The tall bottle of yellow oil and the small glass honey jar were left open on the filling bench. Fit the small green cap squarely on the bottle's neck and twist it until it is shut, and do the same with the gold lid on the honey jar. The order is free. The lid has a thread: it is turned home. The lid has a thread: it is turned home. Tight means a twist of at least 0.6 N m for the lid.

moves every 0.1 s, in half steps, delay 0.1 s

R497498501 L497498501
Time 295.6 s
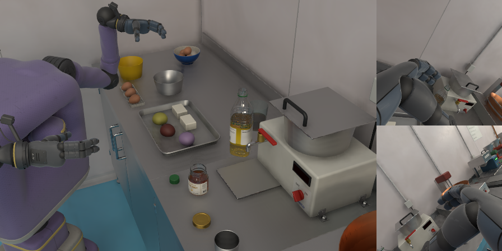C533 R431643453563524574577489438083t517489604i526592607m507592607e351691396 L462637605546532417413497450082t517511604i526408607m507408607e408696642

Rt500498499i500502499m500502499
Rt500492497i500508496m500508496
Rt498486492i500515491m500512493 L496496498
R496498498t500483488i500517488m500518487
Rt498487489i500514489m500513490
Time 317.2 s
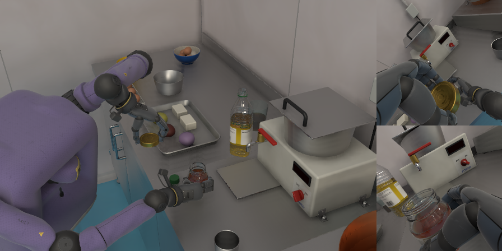C533 R500733520520537591598500479063t516498606i526576607m507576607e407723442 L466674499499600500403499475051t517494606i526428606m507428606e453646567

R452472480
R435478469 L496508498
R426486465 L498522499e501502503
R420492463 L498542499e498496508
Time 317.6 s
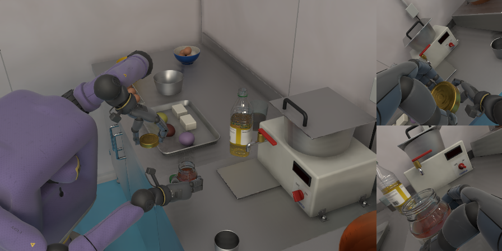C533 R488730514520537591598500479063t516498606i526576607m507576607e400728430 L466677499499600500403499475051t517494606i526428606m507428606e453646567

R419492462e447534448 L496558500e497492507
R421490461e446528450 L496572500e493488506
R426492461e448520451 L497580501e491488500
R441488461 L497576501e501502494
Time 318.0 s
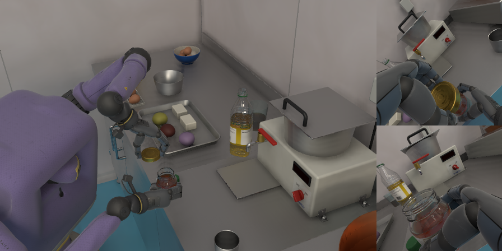C533 R473729506520537591598500479063t516498606i526576607m507576607e391734422 L466690499499600500403499475051t517494606i526428606m507428606e452644569

R459486465 L497564501e511518490
R478490472 L500550500
R491490481 L499536502
R498490490 L497524501
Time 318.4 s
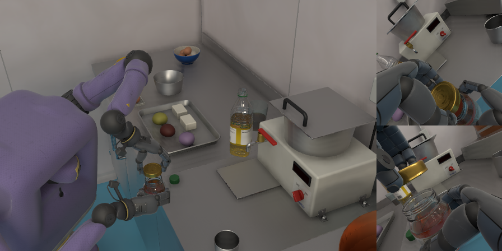C533 R466727498519537591598500479063t516498606i526576607m507576607e383734413 L466705498499600500403499475051t517494606i526428606m507428606e453646567

L497514501
R497496501
hold
hold
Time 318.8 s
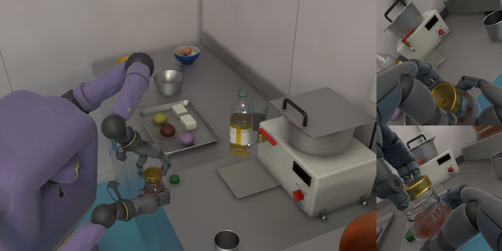C533 R466727498519537591598500479063t516498606i526576607m507576607e383734412 L466707498499600500403499475051t517494606i526428606m507428606e454647567

hold
hold
R497498501 L499496502
hold
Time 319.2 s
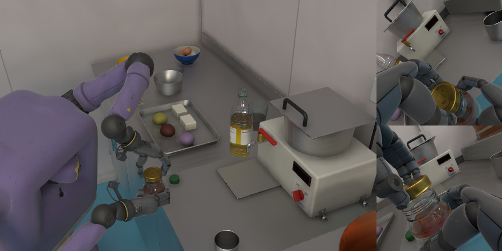C533 R466727498519537591598500479063t516498606i526576607m507576607e383734412 L466707498499600500403499475051t517494606i526428606m507428606e454647567

hold
hold
L493498501502500490500
L491502500504500482500
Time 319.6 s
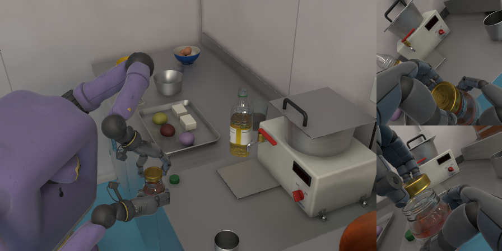C533 R466727498519537591598500479063t516498606i526576607m507576607e383734412 L466707499502600500403502475051t517494606i526428606m507428606e454647566

L487504499504500482500
L487506499504500482500
L491508500
L497508501
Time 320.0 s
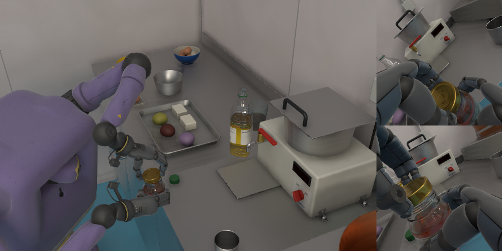C533 R466727498519537591598500479063t516498606i526576607m507576607e383734412 L464708498514599503404514476051t517494606i526428606m507428606e452646563

L503504504
R499496502 L505500504
L505498503
L507498503
